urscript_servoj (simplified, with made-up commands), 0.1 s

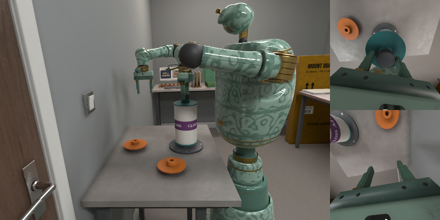R joints 121 52 -116 94 -106 101 -71, 494 -312 289, 0 1 -100, 98 -21 0, 66. L joints 105 -6 -87 101 136 -109 -70, 301 -102 290, 0 0 -100, -53 -85 0, 58. Torso joints 378. Base. Camera 580 888 504, -16 -95 -27, -98 18 -4
right: servoj([2.1080, 0.9003, -2.0163, 1.6487, -1.8449, 1.7628, -1.2339])
right: rq_move(103)
left: servoj([1.8371, -0.0972, -1.5229, 1.7564, 2.3651, -1.9094, -1.2229])
left: rq_move(121)
set_torso([0.378])
set_base([0.000, 0.000, 0.0000])

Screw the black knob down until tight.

left: servoj([1.9386, -0.0968, -1.6027, 1.7573, 2.3813, -1.7642, -0.8342])
set_base([0.000, 0.000, 0.0001])
